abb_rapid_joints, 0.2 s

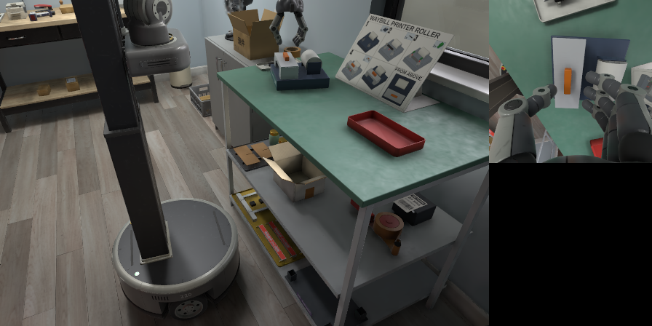R joints -36 40 -23 90 1 63 2, 626 205 1073, -1 0 -100, 98 -22 -1, 50, tips 0 -38 176, 30 35 178, 0 35 178, -30 35 178. Torso joints 895. Base. Camera 34 -1204 1478, 21 79 -57, 96 -28 -3
MoveAbsJ [-36.5,40.2,-23.4,90.1,1.4,63.1,2.4], vmax, fine, tool0;
g_MoveTo 49.7;
Set_thumb [0.0,-37.5,175.9];
Set_index [30.3,35.5,177.6];
Set_middle [0.0,35.4,177.6];
Set_ring [-30.3,35.4,177.6];
Set_torso [895.3];
Set_base [0.0,0.0,0.0];

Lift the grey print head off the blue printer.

MoveAbsJ [-36.4,40.3,-23.1,90.7,2.0,62.0,2.4], vmax, fine, tool0;
g_MoveTo 50.3;
Set_thumb [0.0,-38.0,176.0];
Set_index [30.3,35.9,177.7];
Set_middle [0.0,35.9,177.7];
Set_ring [-30.3,35.8,177.7];
